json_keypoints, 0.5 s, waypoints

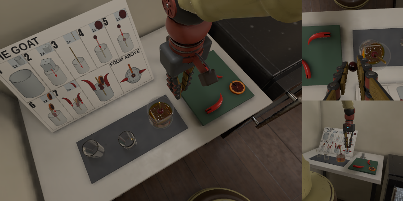R 592 176 156, 0 -1 -100, -29 96 -1, 18. Camera 366 274 610, 41 -3 -91, -21 -97 -7
{"arm": {"points": [592.0, 177.0, 276.3, 597.4, 157.5, 156.5, 586.3, 194.2, 156.2]}}

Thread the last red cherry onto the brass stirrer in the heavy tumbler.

{"arm": {"points": [575.9, 244.2, 300.8, 580.7, 226.0, 180.9, 570.2, 260.8, 180.8]}}
